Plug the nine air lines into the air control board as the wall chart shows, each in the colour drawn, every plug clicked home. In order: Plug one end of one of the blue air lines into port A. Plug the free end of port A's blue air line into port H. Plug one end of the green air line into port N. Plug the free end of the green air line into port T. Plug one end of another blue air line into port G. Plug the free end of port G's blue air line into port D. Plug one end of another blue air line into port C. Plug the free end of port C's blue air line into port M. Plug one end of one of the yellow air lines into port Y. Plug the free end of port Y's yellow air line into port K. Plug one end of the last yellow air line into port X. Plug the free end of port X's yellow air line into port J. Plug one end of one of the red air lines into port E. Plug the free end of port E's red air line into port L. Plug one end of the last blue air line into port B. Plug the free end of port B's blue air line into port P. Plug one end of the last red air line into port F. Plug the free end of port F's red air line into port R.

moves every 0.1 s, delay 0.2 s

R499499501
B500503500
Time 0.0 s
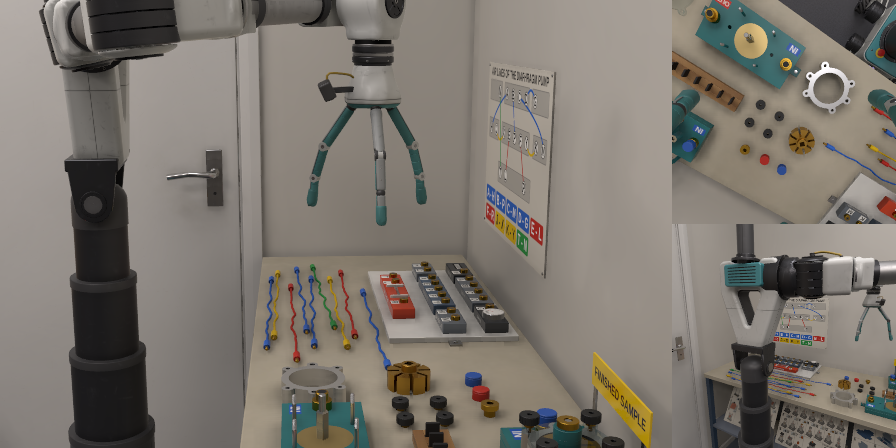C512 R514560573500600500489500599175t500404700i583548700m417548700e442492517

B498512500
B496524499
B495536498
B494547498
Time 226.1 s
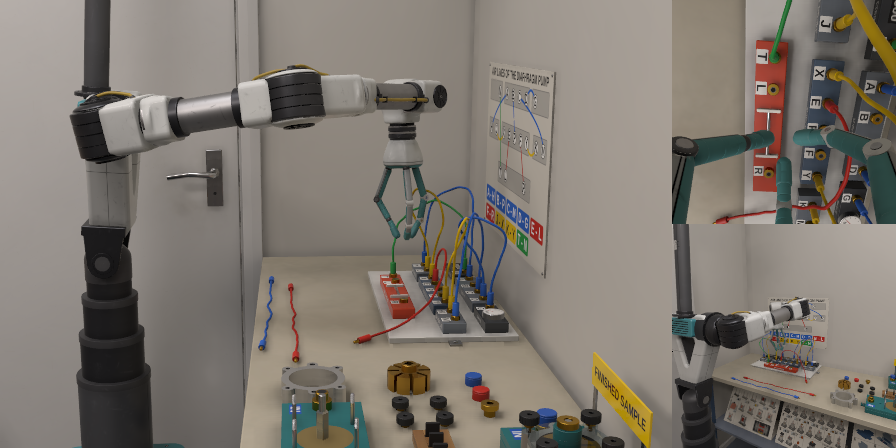C512 R536603720502600491587494451022t500482700i515508700m485509699e481525654

R477491484492538502500e498491497
R479496482491538501500
R484500479490538500500
R488504477489538499500
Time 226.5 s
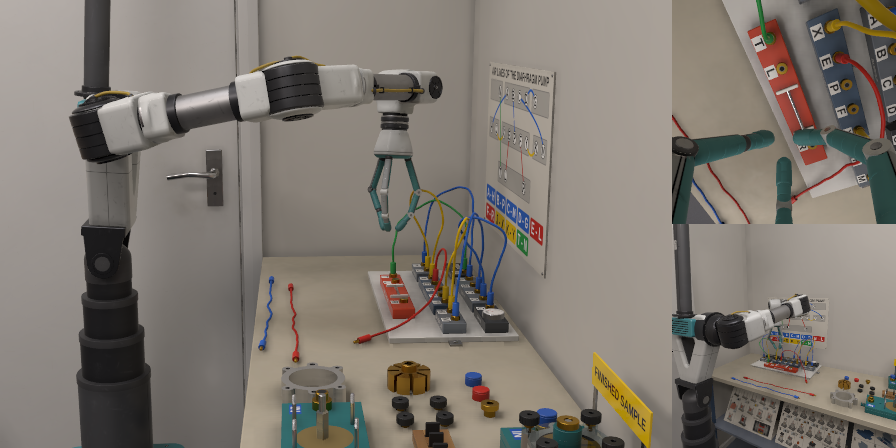C512 R527599714494599484557490419022t500482700i515508700m485509699e480522653

R492507474489538498500
R495509473488537498500
R497511472487537497500
R499513472487537497500
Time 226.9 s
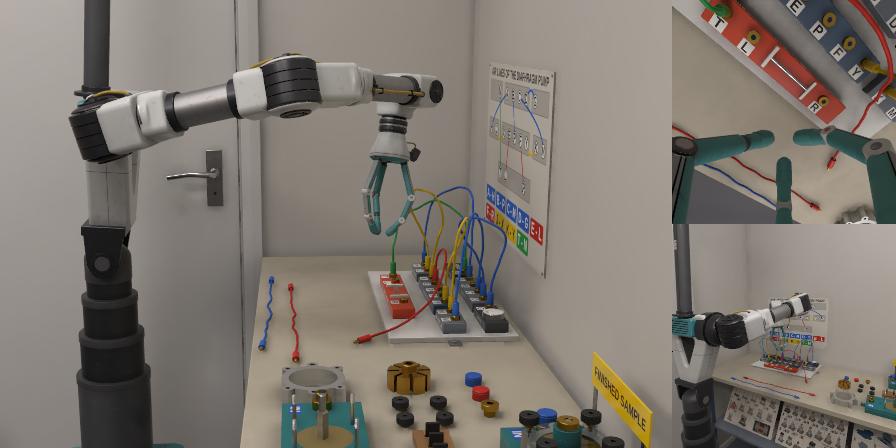C512 R523600705486596476517479404022t500482700i515508700m485509699e480522651

R500514471486536496500
R500514470485536495500
R501514470484535494500
R500515471483535493500e502506503
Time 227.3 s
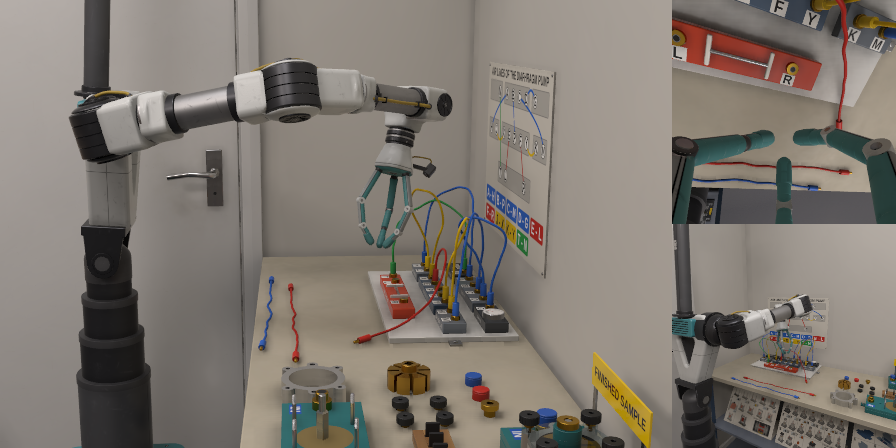C512 R523605695478593470475465410022t500482700i515508700m485509699e480524651

R501516471483534492500
R500517472482534492500
R500519473482533491500
R501520475481533491500
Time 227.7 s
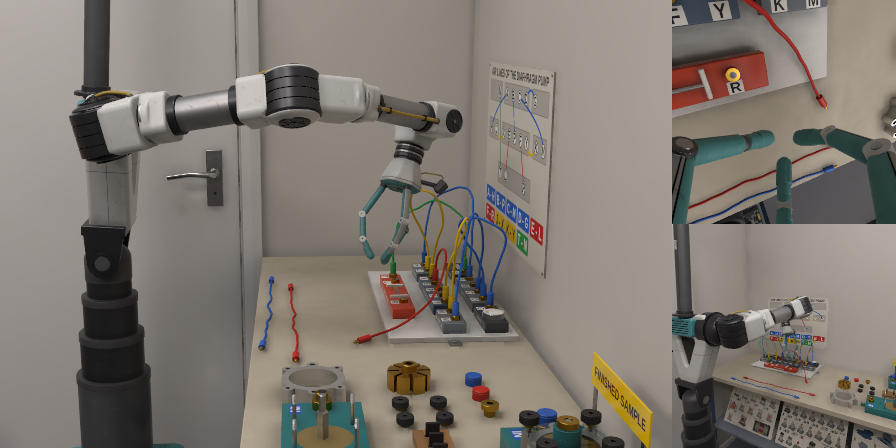C512 R523610684471588463439453436022t500482700i515508700m485509699e480526651

R501522476480532490500
R500524478480532490500
R500525479479530489500
R500525481480529489500
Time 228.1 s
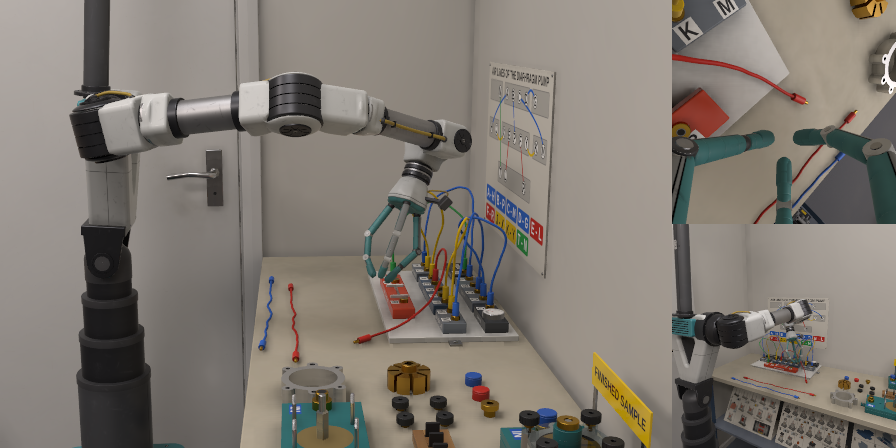C512 R523617675464583456416451476022t500482700i515508700m485509699e482532653

R500523484481525490500
R500520486484521491500
R499515490488515493500
R499507495493509496500
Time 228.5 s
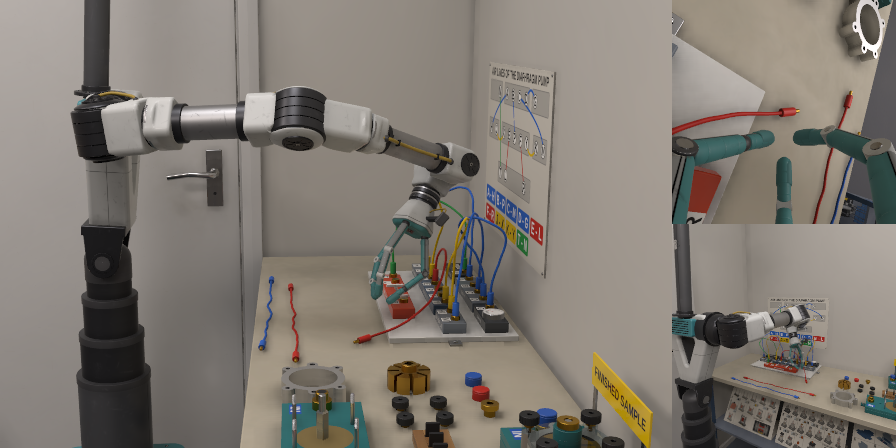C512 R523625668458576451410460515022t500482700i515508700m485509699e483538657

hold
R499499500499501499500
R499499501
hold
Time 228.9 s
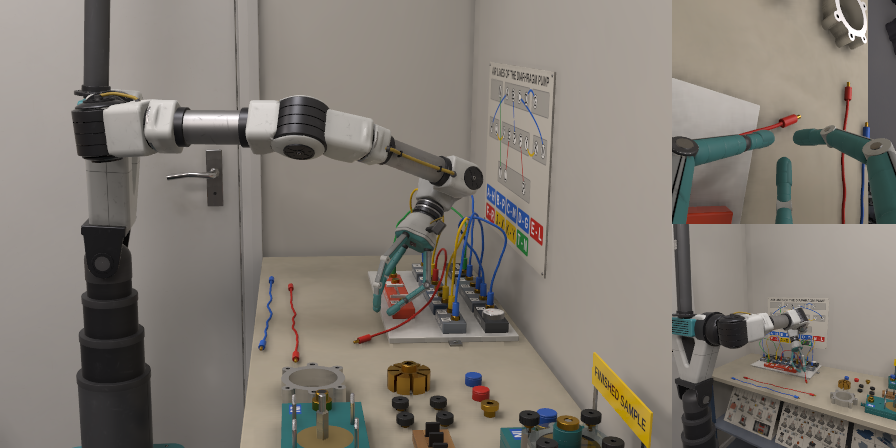C512 R523628666456574450410466528022t500482700i515508700m485509699e484540659

R497500499500501499500
R492505490503505496500
R487511480506509493500
R483517474507511491500
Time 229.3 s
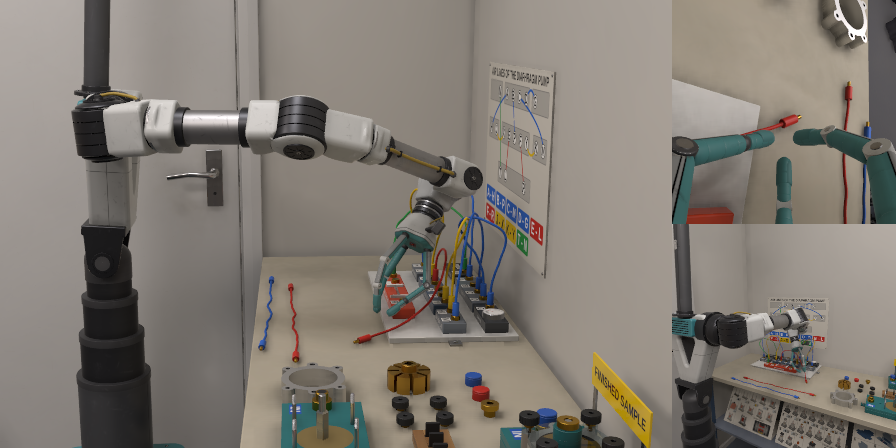C512 R523629665457575451410467529022t500482700i515508700m485509699e483540657

R483521475507511491500
R487521484505508493500
R492519492503505496500
R496513498
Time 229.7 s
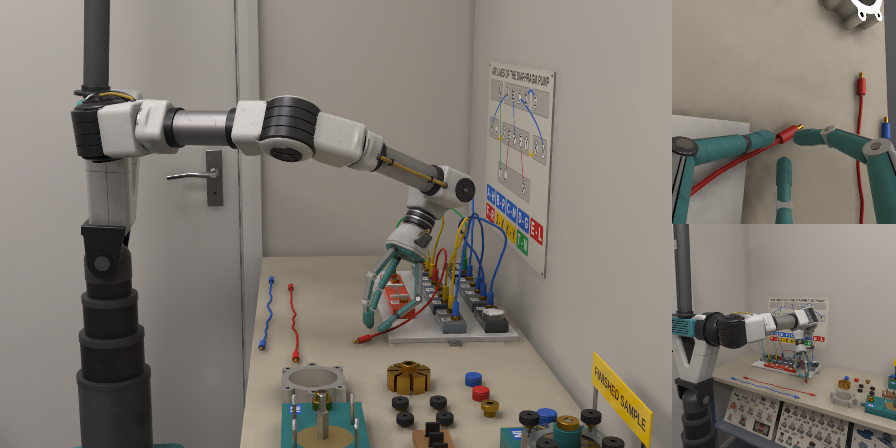C512 R518636657459583462411474538022t500482700i515508700m485509699e479539640

hold
hold
hold
Rt500506501i496498500m508494501
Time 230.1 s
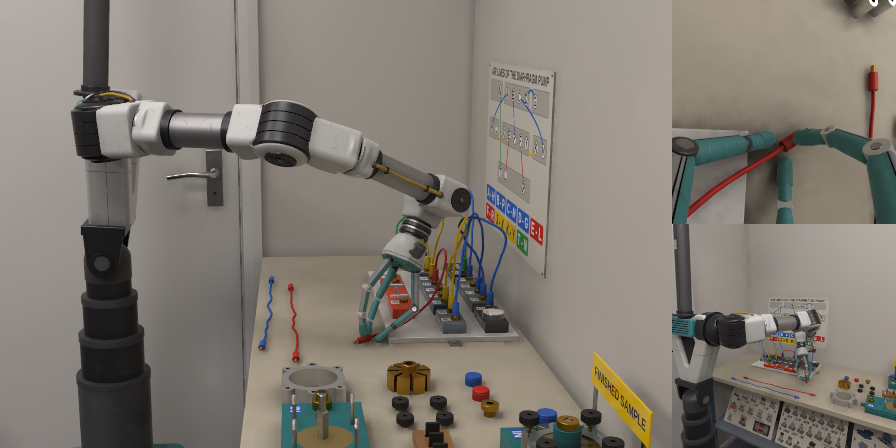C512 R517639657460584463412475539020t500484699i515508700m486509699e478541639

Rt500510501m508493502
Rt500509502m507493502
Rt500508501i495499499m508492501
Rt500504499i494498498m507492498
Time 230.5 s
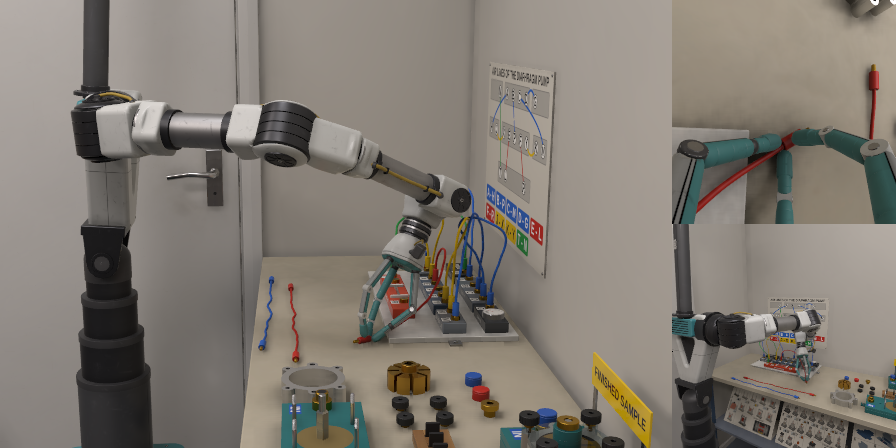C512 R517639657460584463412475539009t500492701i514507700m493505701e478541639

Rt500501497i494498498m505492496
hold
Rt500496497i501500501m497501497
Rt500498499m494504498
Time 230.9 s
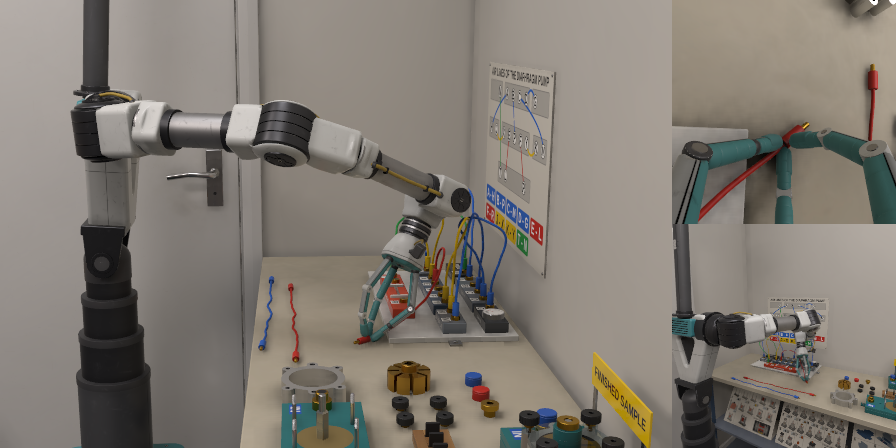C512 R517639657459584463412474539006t500491700i511506699m494503701e478541639

Ri502501503m495504497
Ri502500503m500501500
Rm503498501
Ri499499501
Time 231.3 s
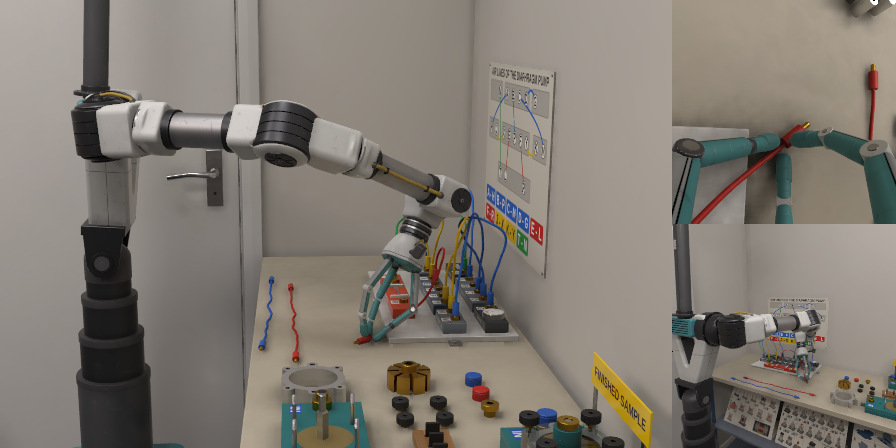C512 R517639657459584463412474539014t500488699i513508700m489507698e478541639

Ri496497499
Rt500502500i495498498m501499500
Rt500504500m504498500
Ri496498498
Rt500504500i497498499m505498500
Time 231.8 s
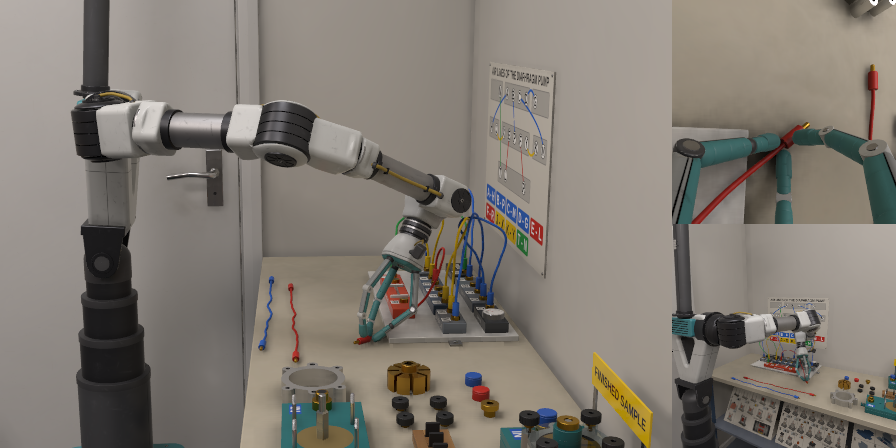C512 R517640657459584463412474539011t500490699i514508701m492504699e478541639

Rt500505500i497499499m505497500
Ri498499499m505497499
Rt500506499m501499499
Rt500502499m503497498
R497499501t500508497i490494497m512492495
R495491504e500494500
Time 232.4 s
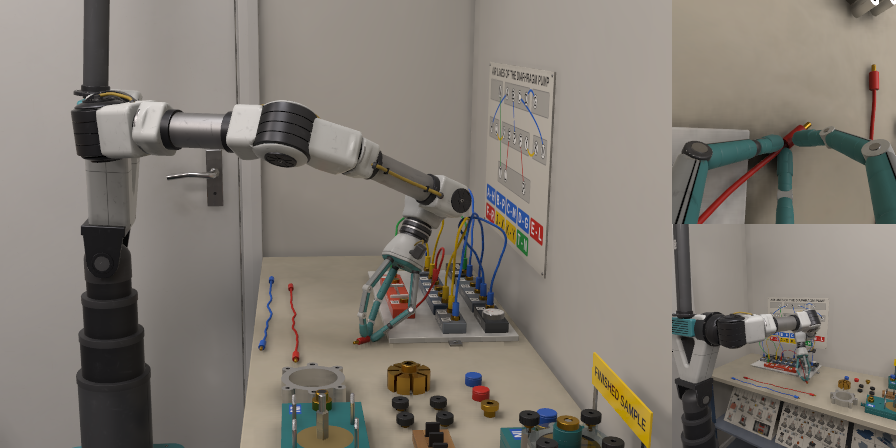C512 R517640657460584463412475539008t500493700i514508700m493506700e478541639

R493481509i490494497e500488500
R490471514t500508497
R489466516
R491474512
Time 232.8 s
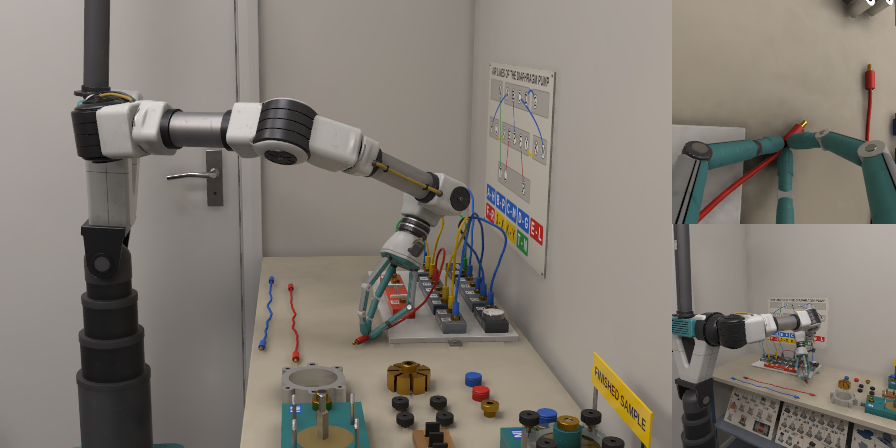C512 R516637658460584463412474539002t500493700i507504698m494505700e478537639

R495485507t500508497m511492495
hold
hold
hold
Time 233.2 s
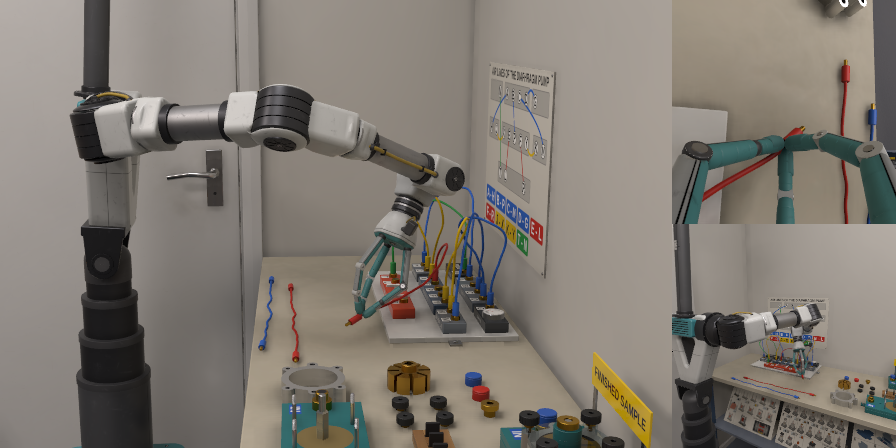C512 R514629662460584463411475539001t500494700i507504698m495505700e477534638

R500494510503501495500
R500489519505501489500
R500482530508502482500
R499478538511503477500
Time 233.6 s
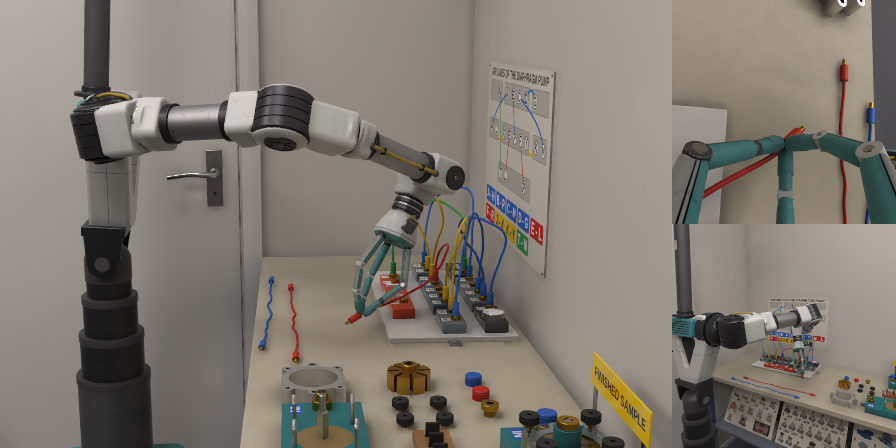C512 R514628664462585465411476539001t500494700i507504698m495505700e476532636

R499474546514504473500
R499472551516505470500
R499470555518505468500e478478473
R499470556519505467500
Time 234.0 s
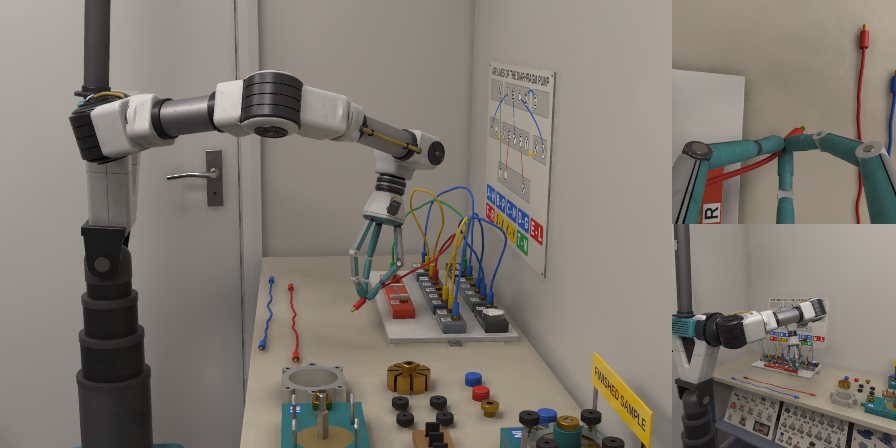C512 R516622677486596477409496540001t500494700i507504698m495505700e470524627

R499471557520505467500
R499473557520505468500
R500474557521505469500
R501476557521504469500
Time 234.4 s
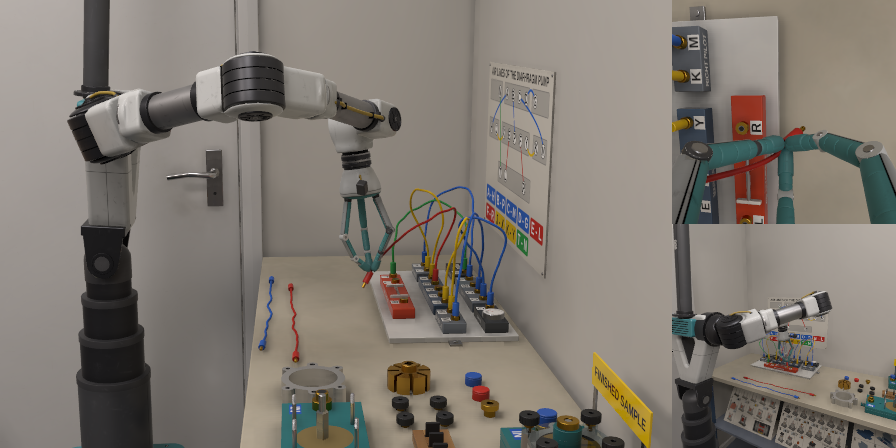C512 R519613697523597498415522548001t500494700i507504698m495505700e464518621

R506484556520503472500e506501509
R512494553518503476500e514508517
R518511543512502485500e519516521
R520523531507501492500e519520521
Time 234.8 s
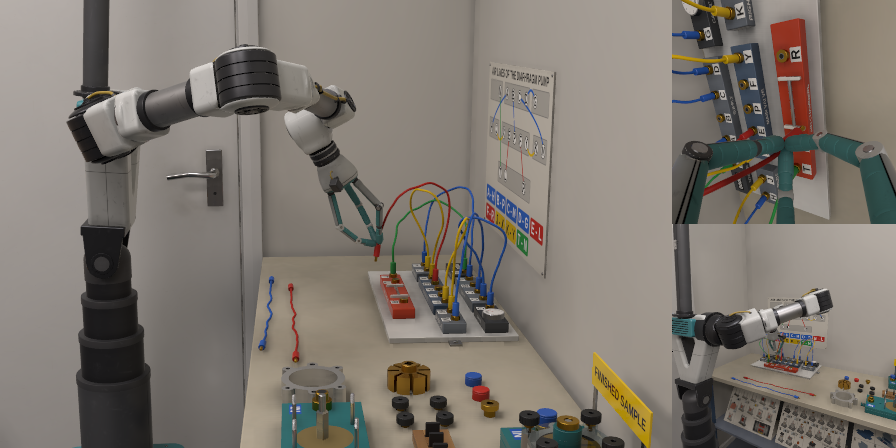C512 R523605717555581517428537558001t500494700i506504698m495505700e466517624

R519528519e516520517
R514526511e511516512
R509517507e506511508
Re503507501
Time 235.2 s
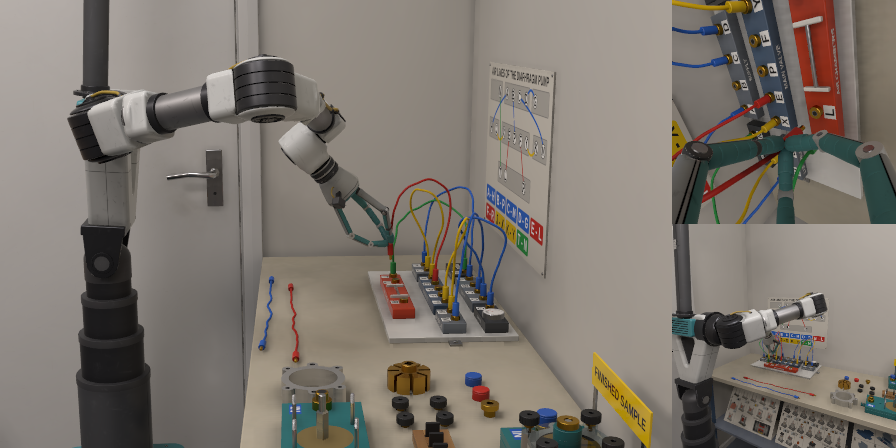C512 R530612727563574523432539562001t500494700i506504697m495505700e472523631

hold
hold
hold
hold
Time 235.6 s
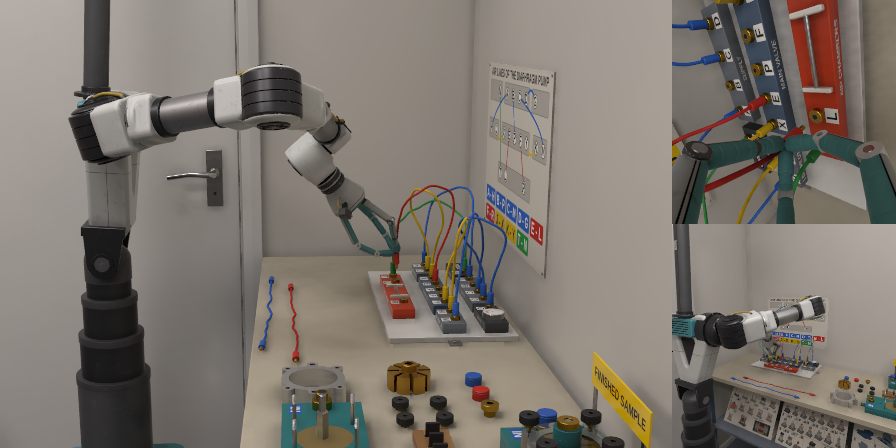C512 R532615728563574523432539563001t500494700i506504697m495505700e473525632

hold
hold
hold
R497505499501500499500
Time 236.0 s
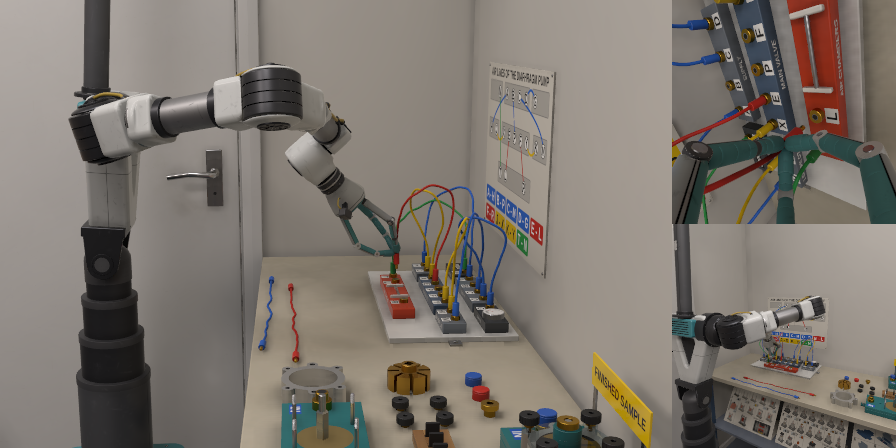C512 R532615728563574523432539563001t500494700i506504698m495505700e473525632

R495510497502500499500
R494513496503500499500
R495511497503500499500
R497509499
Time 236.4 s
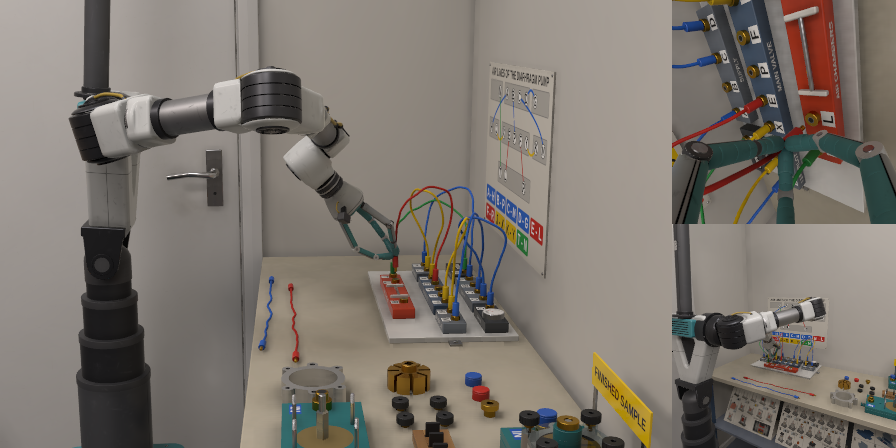C512 R531618728564573524433538563001t500494700i506504698m495505700e472527630

R500506502
R502504504
R502503505
R500504503e501503501
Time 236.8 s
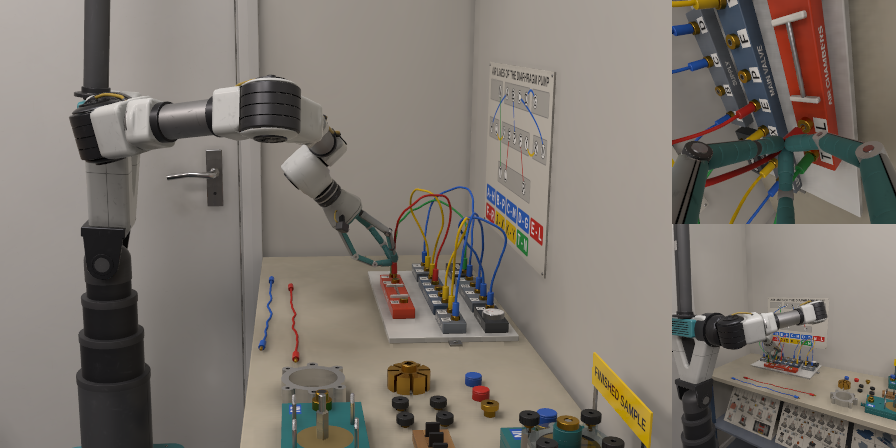C512 R531621728564572526433537564001t500494700i506504698m495505700e473530629

R498505501e500503499
Re500500500
hold
hold
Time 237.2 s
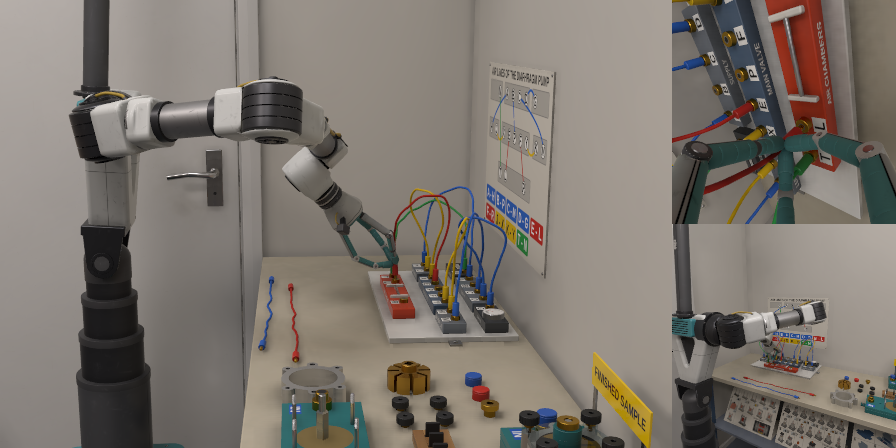C512 R531622728565572526433537564001t500494699i506504697m495505700e473530630

R500502500
hold
hold
R501502500497499506500
R503503500494499513500
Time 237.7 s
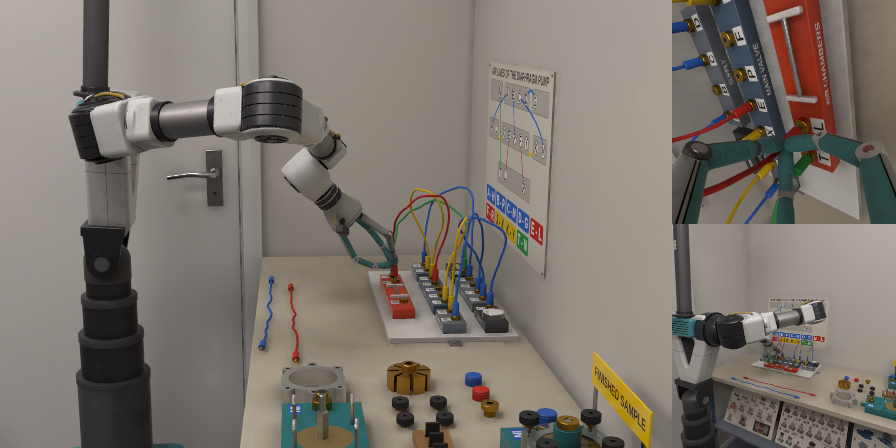C512 R531622728565572526433538564001t500494699i506503697m495505700e473530631

R505501501492499517500
R505501503492498519500
R505500503492498520500
R505501503492498520500e508498519
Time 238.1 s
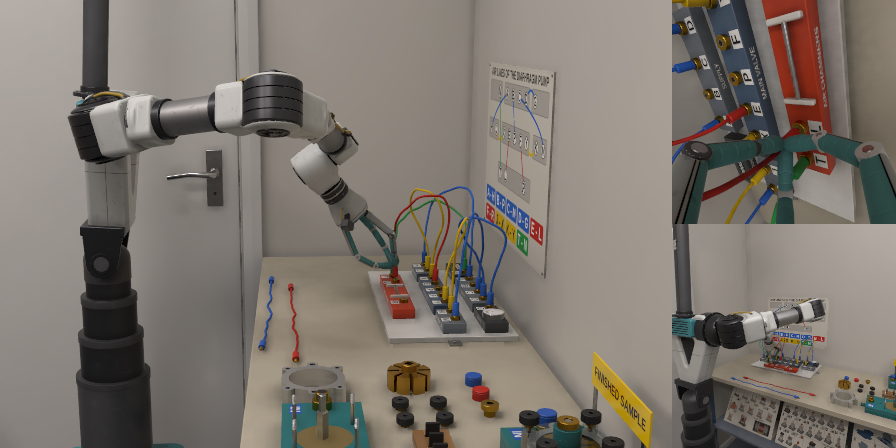C512 R531623728555581522428532561001t500494699i506503697m494505700e474526634

R506501502492498520500t500509497i496498499m513491495e509502520
R506501503492498520500t500510497i495497498m514490494
R506502502492498521500t500511496i494496497m516490493
R504503503492498520500t500512495i493496496m517489492
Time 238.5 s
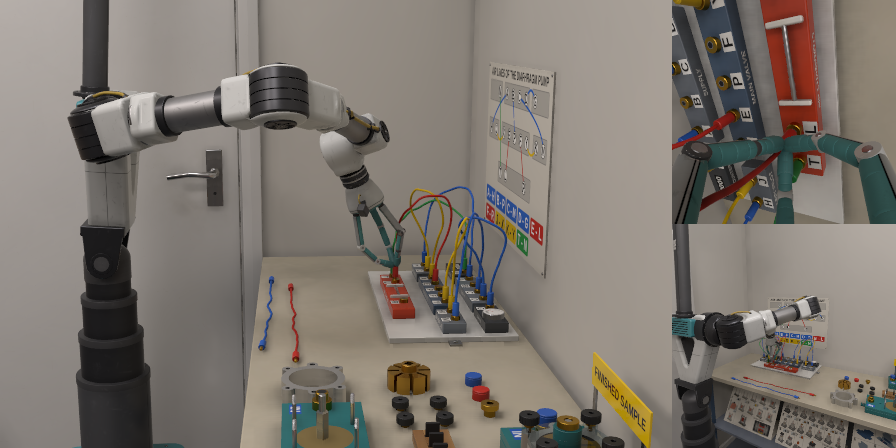C512 R532622728535593515421521557000t500494699i505503697m494505700e477525641

R502503502494498514500t500513495i492495496m519488491
Rt500514495i491495496m520487491
Rt500515494i490494496m521486490
Rt500516494i489493495m523486489
